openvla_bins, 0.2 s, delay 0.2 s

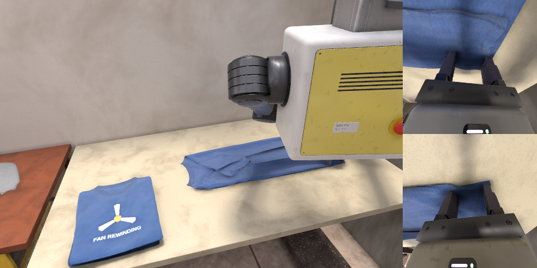R 535 9 1295, 6 87 49, 97 -16 16, 53. L 581 108 1114, 6 87 49, 97 -16 16, 54. Base. Camera 688, -6 -87 -49

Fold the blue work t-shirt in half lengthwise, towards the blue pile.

126 128 128 128 128 128 126 127 129 128 128 128 128 129 128 128 128
